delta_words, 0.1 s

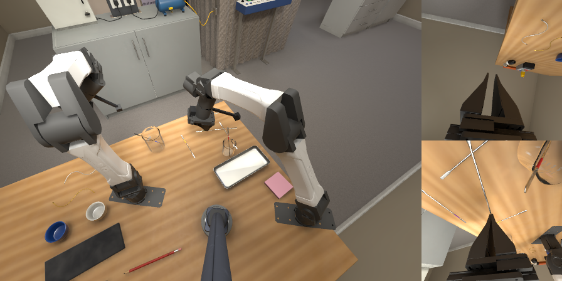R -15 567 441, -27 96 -1, 12 3 -99, 1. L -485 469 405, -78 54 -31, 39 3 -92, 14. Camera 1453, 0 83 56, 100 0 0

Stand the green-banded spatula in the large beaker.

R left 18 up 19 away 1 tipaway 2 cw 3 tipleft 4 close 1 L right 0
